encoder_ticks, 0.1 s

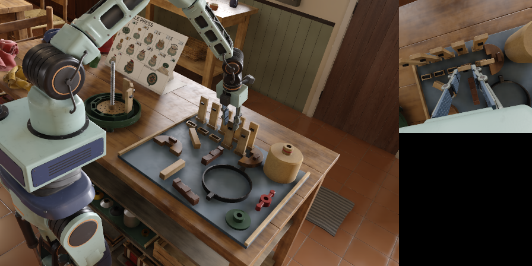R joints 2 50 -24 93 50 31 -58, 622 -176 137, 30 0 -95, 1 -100 0, 35. Torso joints 457. Base. Camera -375 -702 830, 69 45 -56, 63 -77 15
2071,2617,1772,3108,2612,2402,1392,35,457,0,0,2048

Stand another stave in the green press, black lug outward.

2022,2574,1715,3119,2587,2438,1473,1,457,0,0,2048
